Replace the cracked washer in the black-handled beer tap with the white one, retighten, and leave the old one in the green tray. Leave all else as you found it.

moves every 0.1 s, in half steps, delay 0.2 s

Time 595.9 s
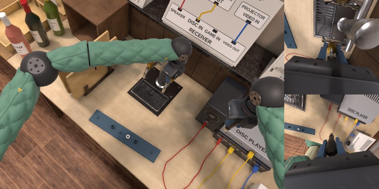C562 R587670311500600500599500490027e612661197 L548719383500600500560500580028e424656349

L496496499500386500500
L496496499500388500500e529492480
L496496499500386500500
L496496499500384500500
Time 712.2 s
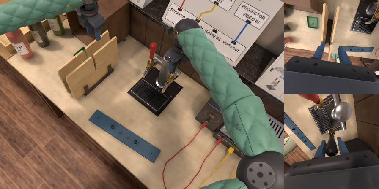C562 R547695383499600500574500567036e572615259 L462683410500600500573500432044e347654362

R501498496500396500500
R499496498500382502500
R496496499500384500500
R494496499500382500500e518548527
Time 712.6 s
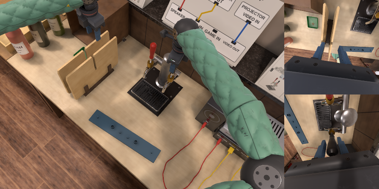C562 R548695383500600500530500595036e580625260 L462683410500600500573500432044e347654362

R495496497500382500500
R499498498500386500500
R500498498500390500500e503526523
R498496500500388500500
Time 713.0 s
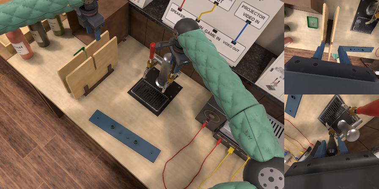C562 R547695383500600500450500587036e585632261 L462683410500600500573500432044e347654362

R496496499500382500500
R497496497500380500500
R497496497500382500500e508540525
R496496499500380500500
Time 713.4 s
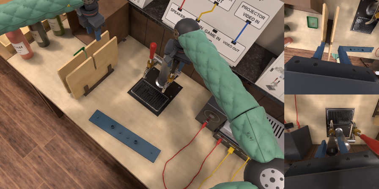C562 R548695383500600500403500525036e587636261 L462683410500600500573500432044e347654362

R499498498500384500500
R496496499500382500500e503532523
R497496497500380500500
R496496499500382500500e503534523
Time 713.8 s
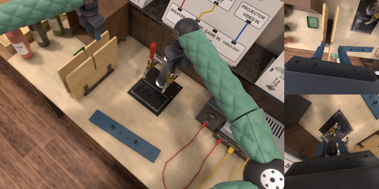C562 R548695383500600500417499445036e589642262 L462683410500600500573500432044e347654362

R497496497502380500500
R499498498502380500500e503534521
R499498498500382500500
R496496499500382498500e500532525
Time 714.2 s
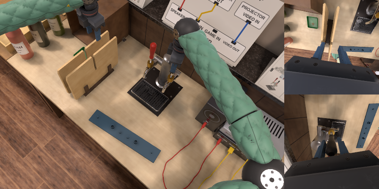C562 R547695383500600500485500401036e591647263 L462683410500600500573500432044e347654361

R496496499500382498500
R497496497500380500500
R497496497500400500500e497522522
R497496497500442500500
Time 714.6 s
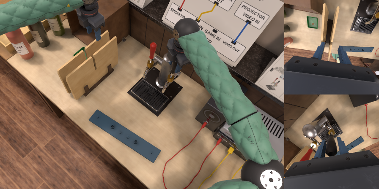C562 R548695383500600500563500423036e593651264 L462683410500600500573500432044e347654362

hold
R498496500500498500500
hold
hold
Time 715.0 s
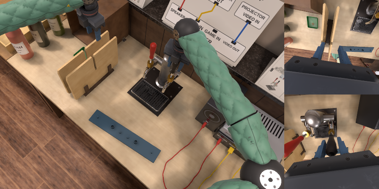C562 R547695383500600500587500450036e593653265 L462683410500600500573500432044e347654362

R497496497500500500464
hold
hold
hold
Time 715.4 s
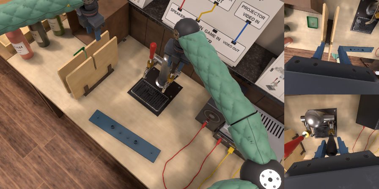C562 R548695383500600500587500450029e593653265 L462683410500600500573500432044e347654362

R496496499502518500500
R496498499500560500500
R497498497500598500500e488492514
R499498498500616500500
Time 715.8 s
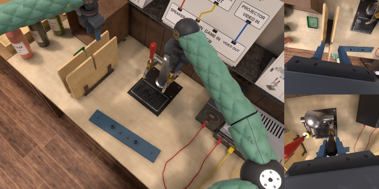C562 R547695383500600500577500436027e592651264 L462683410500600500573500432044e347654361

R499498498500618500500e488490514
R499498498500620498500
R499498498500620500500e486486513
R499498498500618500500
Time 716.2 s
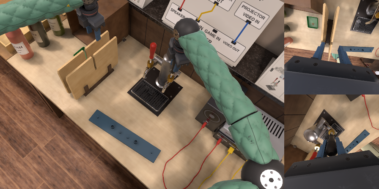C562 R547695383500600500505500400027e591647263 L462683410500600500573500432044e347654362

R499498498500618500500e484484515
R499498498500618500500e484484515
R497498495498616500500e484486515
R497498495498616500500
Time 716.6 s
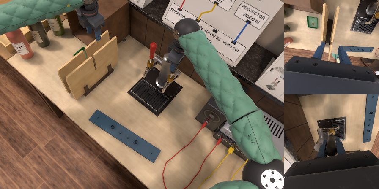C562 R547695383500600500429500430027e590643262 L462683410500600500573500432044e347654362

R497498495498618500500e482482516
R497498495500618500500
R497498495500618500500
R497498495498618500500e477480517
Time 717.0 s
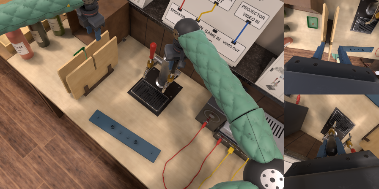C562 R547695383500600500400500505027e587637261 L462683410500600500573500432044e347654361

R497498497498616500500
R497498497500618500500
R497498497500618500500e475476517
R497498497500620500500
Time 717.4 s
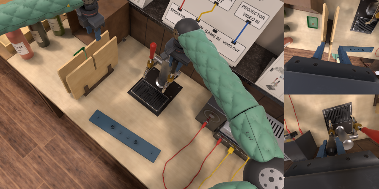C562 R548695383500600500428500570027e585633261 L462683410500600500573500432044e347654361

R497498497500620500500
R497498497500618500500e471472520
R497498497498618500500
R497498497498618500500
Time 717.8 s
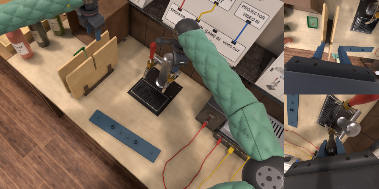C562 R548695383499600500515500599027e579624260 L462683410500600500573500432044e347654362

R497498497498602500500e466476521
R497498497498558500500
hold
hold
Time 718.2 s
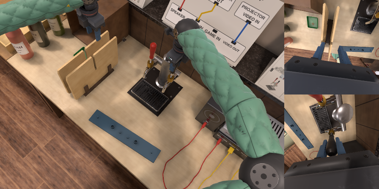C562 R548695383500600500573500568027e574617259 L462683410500600500573500432044e347654362

hold
R497496497498500500510
hold
hold
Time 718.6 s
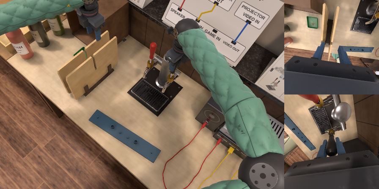C562 R548695383500600500574500567027e574617259 L462683410500600500573500432044e347654362

hold
R497498497500482500500e515534522
R497498497500438500500e536562523
R500498498500400500500
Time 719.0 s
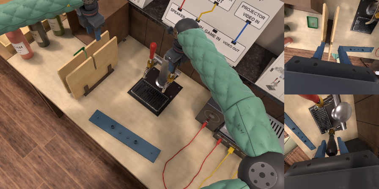C562 R547695383500600500571500570037e575618260 L462683410500600500573500432044e347654362

R500496498500386500500
R496496499502384500500e519548523
R495496497502380500500
R497498497500382500500
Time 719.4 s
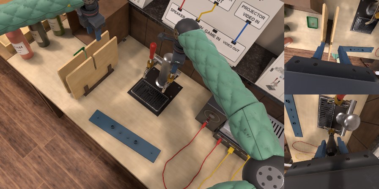C562 R548695383500600500505500600037e582628260 L462683410500600500573500432044e347654362

R497496497500386500500
R498498500500390500500
R496496499500386500500
R496496499500382498500
